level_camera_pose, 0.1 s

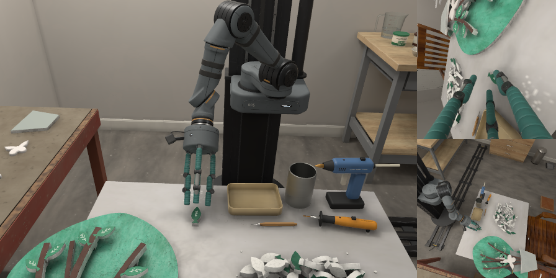R -29 616 689, -6 66 -75, -84 37 39, 50. Base. Camera 673, 0 52 85, 100 0 0
R493654422494566425416537539050 B500500500

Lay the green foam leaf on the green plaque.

hold
